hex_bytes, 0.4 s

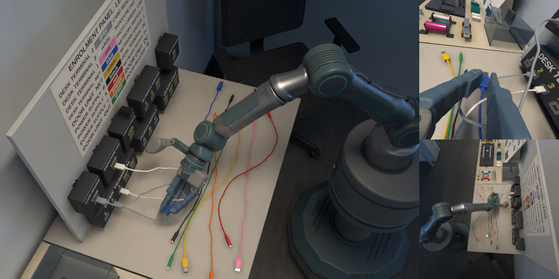R -141 1179 575, -53 55 -64, -78 -3 63, 15. Base. Camera 1254, -1 82 57, 100 1 0

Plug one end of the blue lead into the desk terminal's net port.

81D84B78C54A6909BFFF6800800800
